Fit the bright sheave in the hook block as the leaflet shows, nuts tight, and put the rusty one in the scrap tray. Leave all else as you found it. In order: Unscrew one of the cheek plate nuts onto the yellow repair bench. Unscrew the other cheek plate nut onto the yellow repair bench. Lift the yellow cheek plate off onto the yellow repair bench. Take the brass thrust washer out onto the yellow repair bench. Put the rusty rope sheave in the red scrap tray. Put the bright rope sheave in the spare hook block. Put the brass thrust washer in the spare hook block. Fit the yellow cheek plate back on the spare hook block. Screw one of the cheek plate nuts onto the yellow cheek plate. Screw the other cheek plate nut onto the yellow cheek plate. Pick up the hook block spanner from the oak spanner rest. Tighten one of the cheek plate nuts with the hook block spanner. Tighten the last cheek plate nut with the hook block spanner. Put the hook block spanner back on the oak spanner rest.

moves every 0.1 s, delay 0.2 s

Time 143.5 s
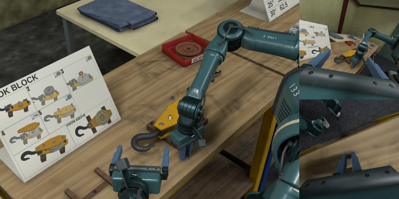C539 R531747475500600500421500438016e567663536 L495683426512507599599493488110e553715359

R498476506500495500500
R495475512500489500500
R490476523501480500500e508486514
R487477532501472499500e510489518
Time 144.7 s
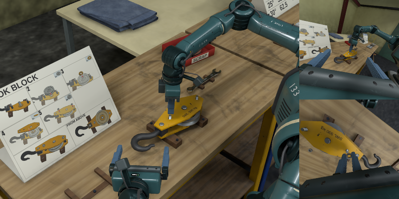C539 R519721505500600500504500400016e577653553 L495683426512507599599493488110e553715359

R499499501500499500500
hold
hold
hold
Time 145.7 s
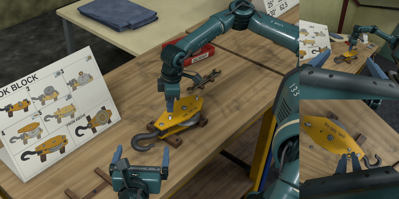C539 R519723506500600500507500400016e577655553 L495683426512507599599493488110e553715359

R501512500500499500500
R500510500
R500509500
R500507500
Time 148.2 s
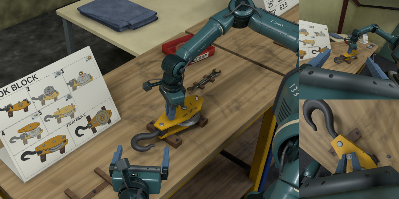C539 R519730505500600501483499599016e576649549 L495683426512507599599493488110e553715359

R500502499499555500500
R500502499499555500500e499490493
R500502499498555501500
R499502499498555501500
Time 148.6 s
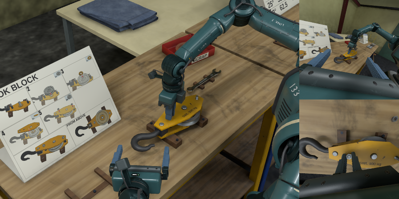C539 R519730505500600501569499572016e575646547 L495683426512507599599493488110e553715359

R499502499498555501500
R499501499498555501500
R499501499498555502500
R498501499498555502500e500487490
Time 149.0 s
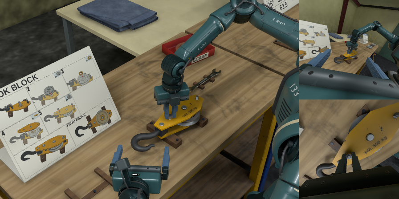C539 R520731505501600501600499497016e575642545 L495683426512507599599493488110e553715359

R498501499498551502500
R498501499499532501500
R498501499499512501500
hold
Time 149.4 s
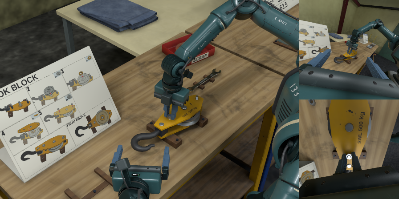C539 R520731505501600500582499443016e575638541 L495683426512507599599493488110e553715359

hold
R498501500500500501512
hold
hold
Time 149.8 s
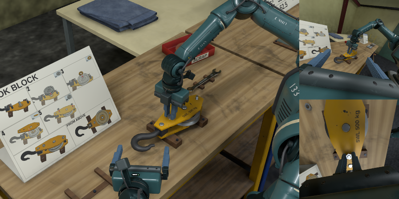C539 R519731505500600500581500441023e575638541 L495683426512507599599493488110e553715359

hold
R500499500500496500500
R500499500500476500500
R500500500501454499500
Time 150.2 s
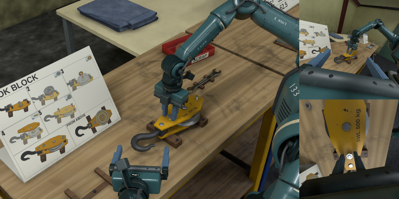C539 R519731505500600500585500447028e575638541 L495683426512507599599493488110e553715359

R501501500501444499500
R501500500501444500500
R501500499501443500500
R500500500501443500500
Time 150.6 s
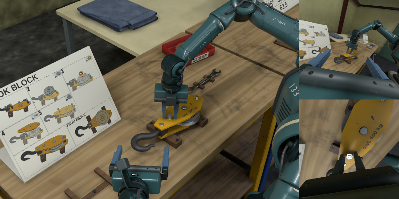C539 R519731505500600500599500517028e575643545 L495683426512507599599493488110e553715359

R500501500502443499500
R500500500502443499500
R501500500501443499500
R501500500501443500500
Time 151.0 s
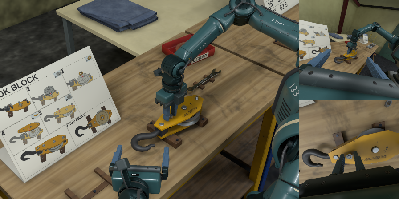C539 R519731505500600500551499586028e575647548 L495683426512507599599493488110e553715358

R500501500501443500500e500506503
R500500500501443499500
R500500500501443499500
R500500500501443499500
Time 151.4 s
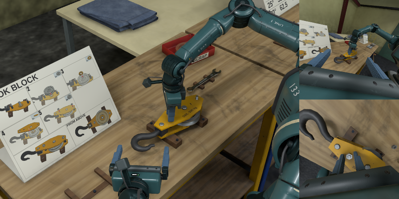C539 R519731505500600500466500594028e576650550 L495683426512507599599493488110e553715359

R501500500501442499500
R501500499500443499500e501505503
R500500499500444500500
R500500500501443500500
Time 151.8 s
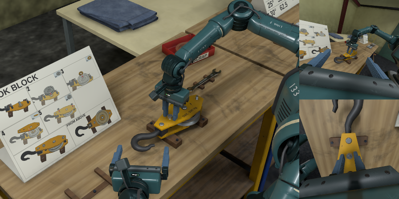C539 R520730505500600500406500535028e576654551 L495683426512507599599493488110e553715359

R501500500501442499500
R500500500501442499500
R500500500501443500500e500503501
R500500500501443500500
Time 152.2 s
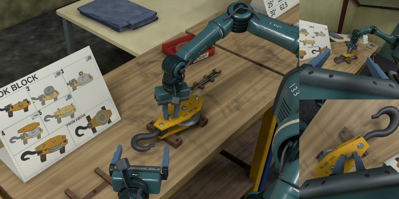C539 R520730505500600500413500450028e576656552 L495683426512507599599493488110e553715359

R500500500501444499500
R500500500501448499472
R500499500500467500500
R501500500500489500500
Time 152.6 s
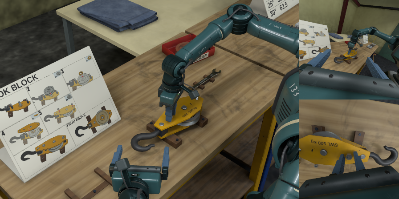C539 R519730505500600500480500402023e576658553 L495683426512507599599493488110e553715359

hold
hold
hold
R500500499500524500500
R500500499499548500500e499493497
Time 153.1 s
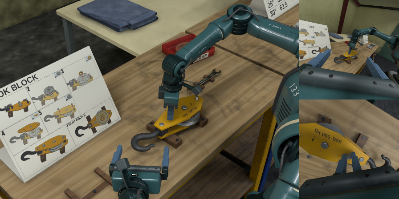C539 R519730505500600500490500401016e576658553 L495683426512507599599493488110e553715359

R500500499499557500500
R500500500499557500500
R500500500499557501500
R501500500499558501500
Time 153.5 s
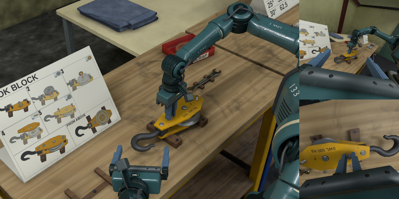C539 R519730505501600500422501437016e576656552 L495683426512507599599493488110e553716358

R501500500499557501500
R501500500499557501500e501492499
R501500501499557501500
R501500501499557501500
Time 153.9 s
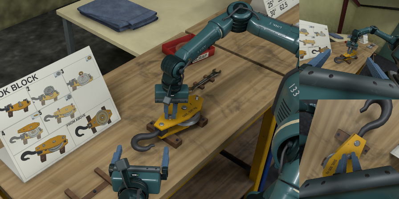C539 R519730505501600500402501520016e576654551 L494683426512507599599493488110e553715358

R502499501499557501500
R502499500499557501500e501491498
R502499500499558501500
R502499500499557500500
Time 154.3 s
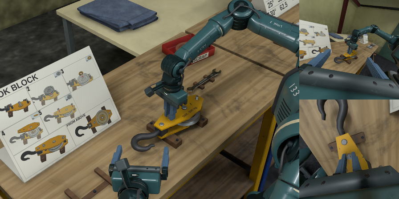C539 R519730505500600500462500592016e576651550 L494683426512507599599493488110e553715359

R502499500499557500500
R502499500499557500500e500489495
R502499499498558500500
R502499499498557501500
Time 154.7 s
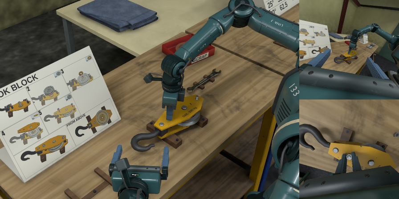C539 R519731506500600501536499593016e575648548 L494683426512507599599493488110e553715359

R502498499498556501500
R501498499498557501500
R501498498498558501500
R500498498498557501500e500487491
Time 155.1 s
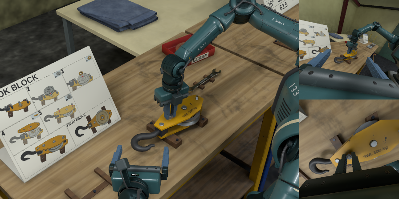C539 R519731506500600501598500521016e575644546 L495683426512507599599493488110e553715359

R500498498498556501500
R499497498498553501500
R499497498498533501500
R499497499499512502500
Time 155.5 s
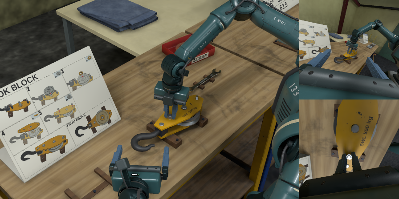C539 R520731506501600501583499445016e575639542 L495683426512507599599493488110e553715359

hold
hold
R499497499500499501512
hold
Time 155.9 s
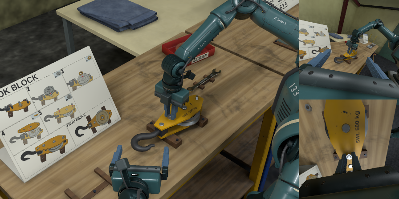C539 R520731506501600501581500441016e575638542 L495683426512507599599493488110e553715359

hold
R500501500
R500501500500496500500
R500501500500476500500
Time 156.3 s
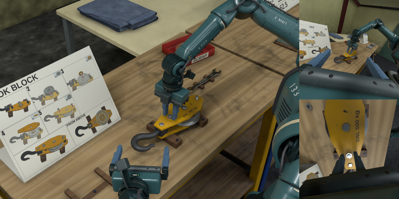C539 R520730505500600500581500441028e575638542 L495683426512507599599493488110e553715359

R500501500501455499500
R501501501501445499500
R501500500501443500500
R501500500501443500500
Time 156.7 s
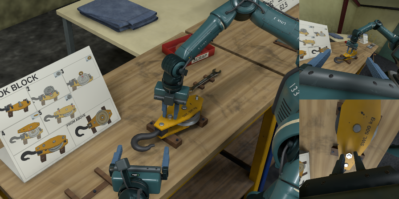C539 R519730505500600500600500495028e575642545 L495683426512507599599493488110e553715359

R500501500501443499500
R500501500502444499500
R500501500502443500500
R500500500501443500500e501506504
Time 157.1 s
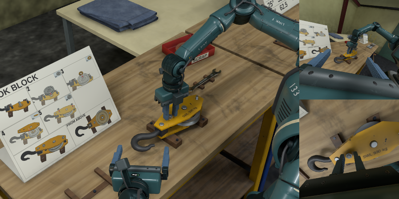C539 R520730505500600500568500573028e575646548 L495683426512507599599493488110e553715359

R501500500501443499500
R500500500501443499500
R500500500501443499500
R500501500501443500500
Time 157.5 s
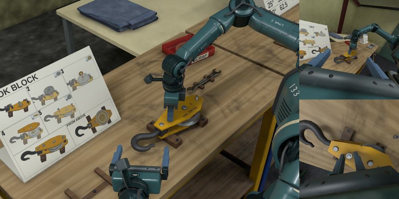C539 R520730505500600500487500599028e576650550 L495683426512507599599493488110e553715359

R501501500501443500500
R501500499501443499500e500505502
R500500500501443499500
R500500500501443499500
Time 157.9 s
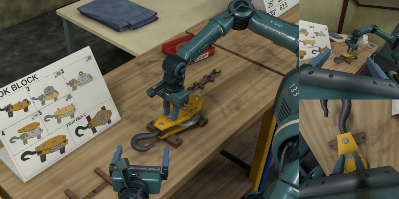C539 R520730505500600500416500554028e576653551 L495683426512507599599493488110e553715359

R500501500501443499500
R500500500501443499500
R500500500501444499500e501501501
R500500500500443500500
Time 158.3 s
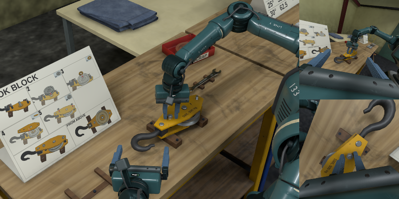C539 R520730505500600501405500470028e576656552 L495683426512507599599493488110e553715359

R500500500500443499500
R500501500501443499500
R500501499501446500472
R501500499501467500500
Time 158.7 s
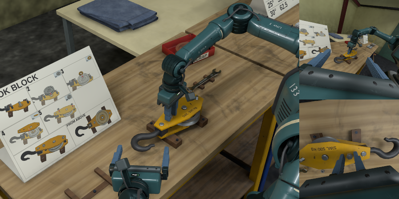C539 R520730505500600500461500408028e576658553 L495683426512507599599493488110e553715359

hold
R500500500
hold
hold
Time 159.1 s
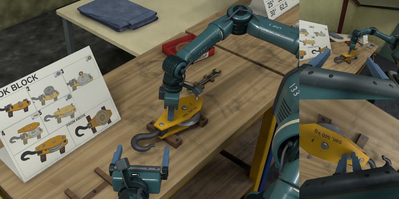C539 R520730505500600501489501401016e576658553 L495683426512507599599493488110e553715359

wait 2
R499500499499524500500
R499500499499548500500e500494498
R499500500499556501500
R500500500499557501500
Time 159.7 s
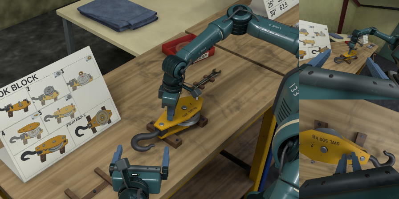C539 R520730505500600501455501411016e576657552 L495683426512507599599493488110e553715359

R500500501499557501500
R500499501498557501500
R501499502499558502500e501493500
R501499502499557501500
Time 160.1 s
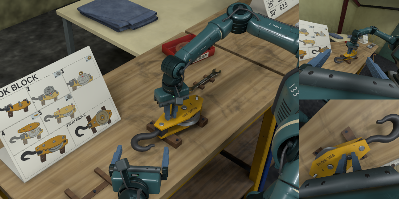C539 R519731505501600500403501477016e576656552 L494683426512507599599493488110e553715358

R502499502499557501500
R502499502500558501500
R503499502500557500500e501490498
R503499502499557500500
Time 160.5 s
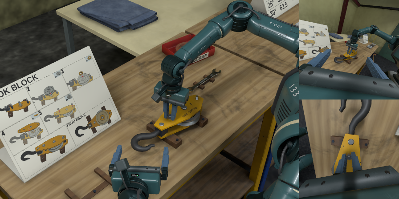C539 R519731505500600500420500560016e576654551 L494683426512507599599493488110e553715358

R504499501499557500500
R504499501499557500500
R504499500499557500500e500490496
R504499500499557499500e500488494
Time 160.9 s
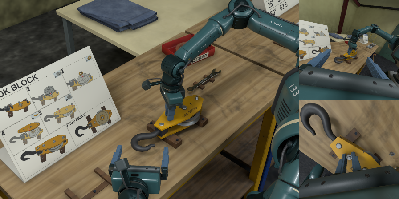C539 R519731505499600500505500600016e576650550 L494683426512507599599493488110e553715359

R504498499499557499500
R504498499498557500500
R503498498498557500500
R503498498498556500500
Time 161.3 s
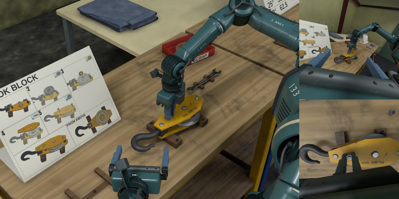C539 R519731506499600501573500568016e576646548 L494683426513507599599493488110e553716359

R502498497498557500500
R501498497497557501500
R501497497497557501500
R500497497498553501500e500487491
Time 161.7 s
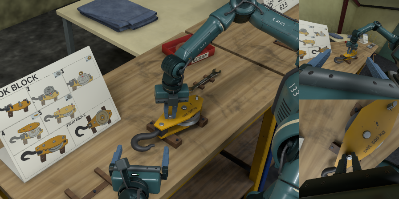C539 R520731506500600501599500489016e575642545 L495683426513507599599493488110e553715359

R499497497498533501500
R499497497499511501500
hold
hold
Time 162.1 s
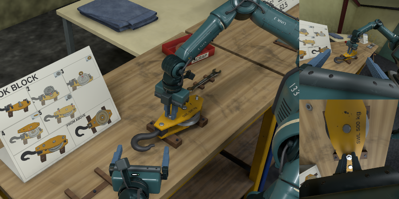C539 R520731506501600501581500441016e575639542 L495683426512507599599493488110e553715359

R498497498499499501512
hold
hold
hold
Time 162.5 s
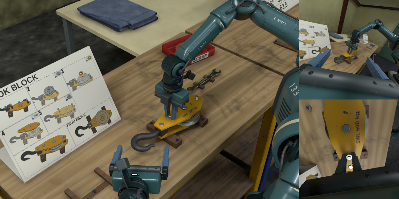C539 R520731505500600500581500441026e575639542 L495683426512507599599493488110e553715359

R501500500500496500500
R501500500500476500500
R501501500501454500500
R500501500501445500500
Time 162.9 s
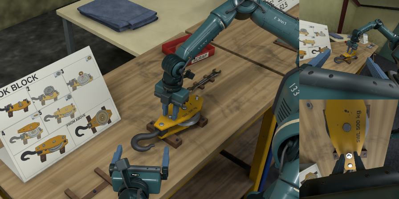C539 R520731505500600500593500464028e575640543 L495683426512507599599493488110e553715359

R500501500501443499500
R500500500502443499500
R501501500502443500500
R500501500501443500500
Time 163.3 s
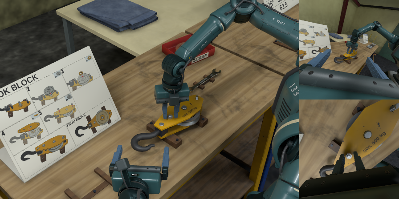C539 R520730505500600500588500548028e575645547 L495683426512507599599493488110e553715359

R500500500501443499500
R500500500501443499500
R500501500501443500500e501505503
R500500500501443500500
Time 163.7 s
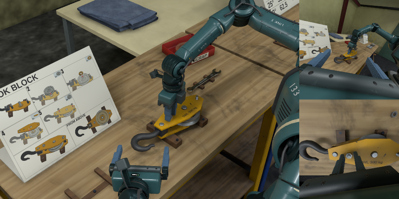C539 R520731505500600500530500595028e576649549 L495683426512507599599493488110e553715359

R501500500501443499500
R501501500501443499500
R500501500501443500500
R500500500501443500500
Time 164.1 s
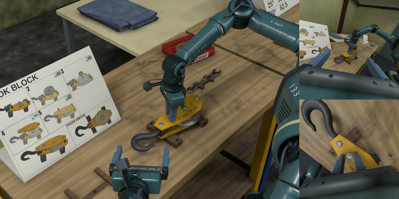C539 R520731505500600500447500585028e576652551 L495683426512507599599493488110e553716358

R500500500501443499500
R500500500501443499500e500503501
R500500500501444499500
R500500500501443500500
